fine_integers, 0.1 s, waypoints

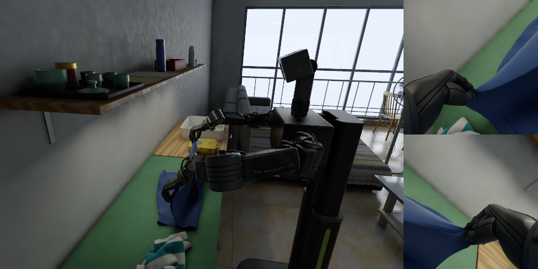R 529 -277 1008, 21 0 -98, 98 0 21, 0, tips 12 33 105, 19 43 106, 4 43 106, -10 38 103, -23 40 92. L 535 142 917, 0 0 -100, -100 0 0, 0, tips 13 -45 102, 18 -55 106, 4 -55 104, -11 -49 102, -23 -51 92. Base. Camera 306 910 1500, 14 -93 -35, -99 -15 2
52858,-27687,100770,21092,21100,2247,0,1213,3293,10492,1881,4258,10569,355,4253,10631,-1039,3819,10252,-2265,3972,9220,53504,14182,91687,22171,-22221,-14,0,1332,-4528,10180,1802,-5526,10612,395,-5496,10391,-1075,-4913,10185,-2277,-5137,9210,0,0,0

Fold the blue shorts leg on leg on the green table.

53463,-27594,100361,21113,21109,2365,32,2052,7677,7283,1377,1572,8973,515,2738,9647,-1038,3808,10247,-2359,4046,9214,53715,14213,91484,22170,-22221,-18,0,1928,-7767,7480,1640,-2702,9372,418,-4646,9989,-1076,-4906,10187,-2354,-5230,9206,75,3,0
